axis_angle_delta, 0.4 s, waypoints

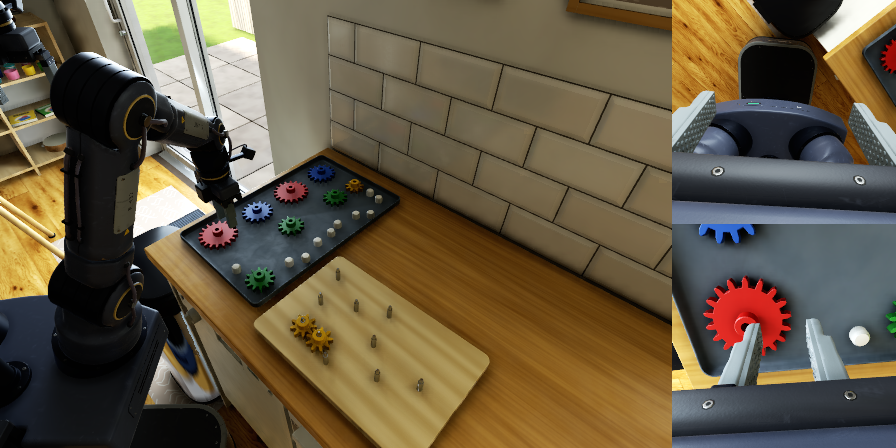R 342 -346 994, 0 -1 -100, -72 -69 0, 36. L 378 -16 1286, 0 0 -100, 0 -100 0, 110. Base. Camera -381 -611 1627, 74 1 -67, -1 -100 -2

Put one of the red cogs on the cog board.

right position: 2.2 4.0 -2.5; rotation: 0.20 -0.32 0.93 1.2
left position: 0.0 0.0 0.0; rotation: -0.83 -0.56 -0.06 0.1
base: 0.0 0.0 0.0
